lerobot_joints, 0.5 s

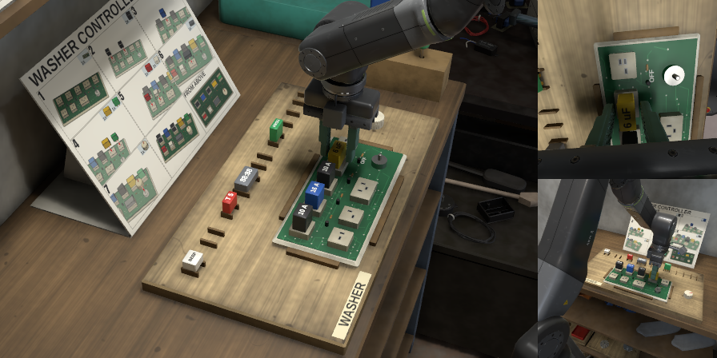R joints -14 42 84 0 54 79, 574 64 74, 0 0 -100, -90 -43 0, 33. Torso joints 464. Base. Camera -119 851 918, 56 -51 -66, -67 -74 0
{"j1.pos": -14.3, "j2.pos": 41.6, "j3.pos": 84.1, "j4.pos": -0.1, "j5.pos": 54.1, "j6.pos": 78.7, "grip.pos": 30, "t1.pos": 464.3, "forward.pos": 0.0, "left.pos": 0.0, "turn_left.pos": 0.0}

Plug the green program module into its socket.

{"j1.pos": -14.0, "j2.pos": 40.1, "j3.pos": 76.4, "j4.pos": -0.1, "j5.pos": 63.4, "j6.pos": 78.4, "grip.pos": 27, "t1.pos": 464.4, "forward.pos": 0.0, "left.pos": -0.1, "turn_left.pos": 0.0}
